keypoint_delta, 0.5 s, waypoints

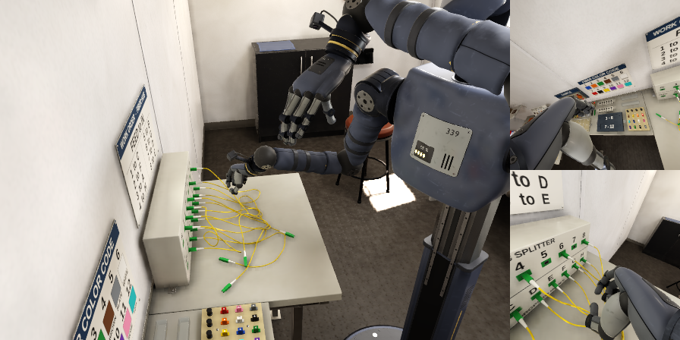R -124 761 1088, -41 90 -15, -34 0 94, 7, tips 17 31 106, 18 63 107, 7 44 74, -10 40 66, -21 39 60. L 88 316 657, 0 100 0, 84 0 54, 96, tips 15 12 123, 21 -106 124, 4 -106 125, -13 -107 122, -28 -104 102. Base. Camera 1787, -2 53 85, 100 5 0

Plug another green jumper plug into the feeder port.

R518535330528500472507500471t500499501i500500500m500500500r500500500l501500500 L500500500 B500500500
